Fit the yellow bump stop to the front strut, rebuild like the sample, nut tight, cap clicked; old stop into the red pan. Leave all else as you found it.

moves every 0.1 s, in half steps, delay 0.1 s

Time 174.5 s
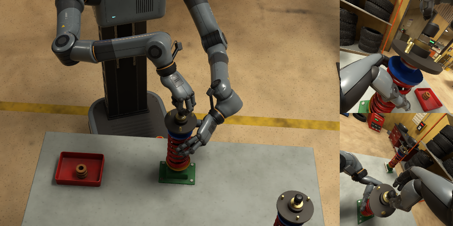C550 R519831536500600500567500426032t516522623i526570624m506570624r487540567e421814582 L519875535412547500500500600096t517513622i529393623m506393625r487459567e555863648

R500518500t501501500i500501500
R500526500t501506500i500497500m500495500
R501528498
R501520498i500496500m500495500 Lr500501500
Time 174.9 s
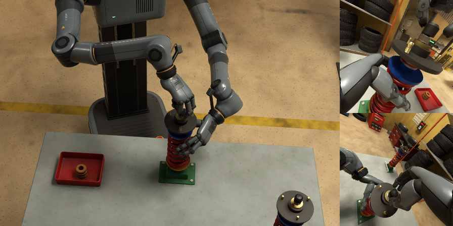C550 R519835536500600500567500426026t517526624i526569624m506568625r487540567e421816582 L519875535412547500500500600096t517513622i529393623m506393625r487459567e555863648

R500510500t500504500i500497500m500495500
Ri500497500m500495500
Rt500501500i500496500m500495500
Rt500499500m500500499
Ri500499500
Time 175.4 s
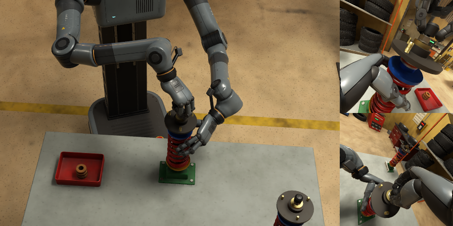C550 R519837535500600500567500426019t517528624i525564624m506563625r487540567e421817582 L520875535412547500500500600096t517513622i529393623m506393625r487460567e555863648

R497498501t501512497i500497499m500493498r500500499
R497494501t502522493i499492497m500488496r500500497
Ri499491497
Rt501520493i499490497m500488495r500500497
Rt502522492i499490497m500487494r500500497
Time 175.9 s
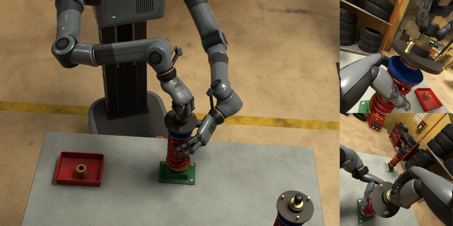C550 R519837536500600500567500426015t518531623i525563624m506562625r487540564e420817582 L520875535412547500500500600096t517513622i529393623m506393625r487460567e555863648

Rt502525490i499488496m500486493r500500497
Rt502526490m500485493r500500497
Rt501515496i499493498m500492497r500500499
Rt500501500i500499500m500499500r500500502
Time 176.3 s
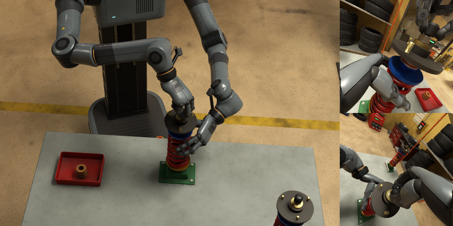C550 R519837536500600500567500426015t517531623i525563624m506562625r487540560e420817582 L520875535412547500500500600096t517513622i529393623m506393625r487460567e555863648

Rt500499500i500501500m500501500r500500502
Rt500499500i500502500m500502500
Rt500499500i500502500
Rt500498500i500502500m500502500
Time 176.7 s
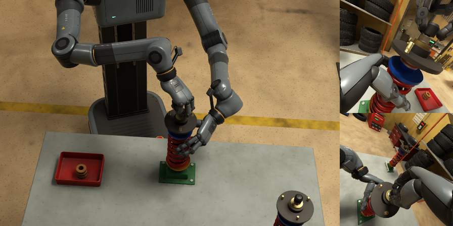C550 R519836536500600500567500426020t517529624i525566625m506565625r487540562e420817582 L519875535412547500500500600096t517513622i529393623m506393625r487460567e555863648

R500500500t500494500i501507500m500507500r500500502
Rm500506499r500500503 Lr500499500
Ri500503500r500500503
Rr500500503
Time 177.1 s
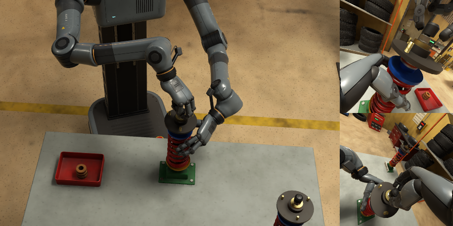C550 R519836535500600500567500426031t517523624i526572625m506571625r487540565e421817582 L519875535412547500500500600096t517513622i529393623m506393625r487460567e555863648

R499492502t500496500i500502500m500504500 L506500500
R499476502t499493500i501506500m500507500 L523500500
R499458502 L543500500
R495448507t500496500m500503500 L562498500
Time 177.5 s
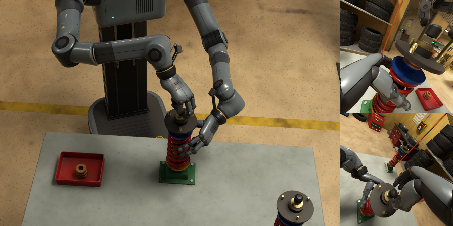C550 R518833535500600500567500426041t517519624i526575625m506576624r487540567e421816582 L523875535412547500500500600096t517513622i529393623m506393625r487459567e555863648

R484448519 L575498501
R462458537 L577500502
R445468554 L575500499
R435480563e432502504 L573500500
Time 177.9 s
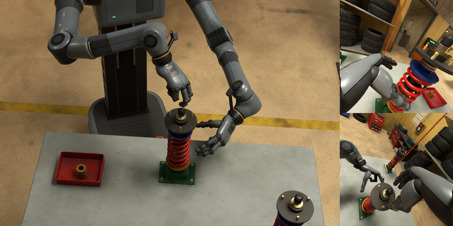C550 R512822543501600500567499426045t517516624i526577625m506578624r487540567e415813582 L541875535411547500500500600096t517513622i529393623m506393625r487459567e560857646

R432486566e433504506 L564500501
R437488563e436506510 L549500500
R447490554e451504509 L530500499
R461492539
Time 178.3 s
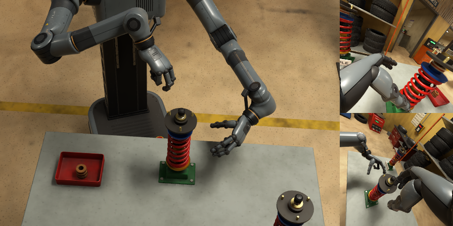C550 R500819555501600499567499426045t517516624i526577625m506578624r487540567e404814583 L551875535411546500500501600096t517513622i529393623m506393625r487459567e563853643

R476496523 L502500501
R489498511
hold
hold
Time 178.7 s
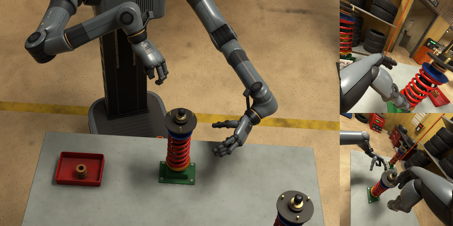C550 R495818559500600500567500426045t517516624i526577625m506578624r487540567e398814584 L552875535412547500500501600096t517513622i529393623m506393625r487459567e563852643

hold
hold
R500500500
hold
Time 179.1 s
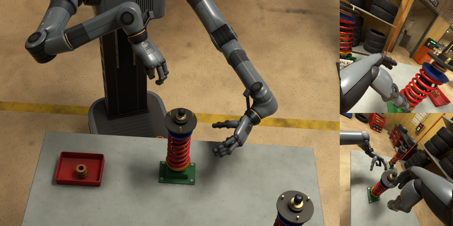C550 R495818559500600500567500426045t517516624i526577625m506578624r487540567e399814584 L552875535412547500500500600096t517513622i529393623m506393625r487459567e563852643

hold
hold
hold
hold
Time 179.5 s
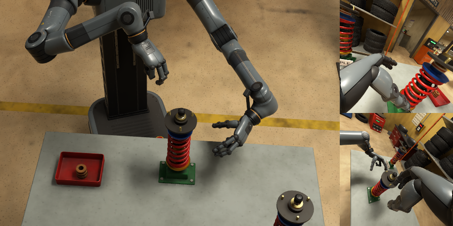C550 R495818559500600500567500426045t517516624i526577625m506578624r487540567e399814584 L552875535412547500500500600096t517513622i529393623m506393625r487459567e563852643

hold
hold
hold
hold
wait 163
done
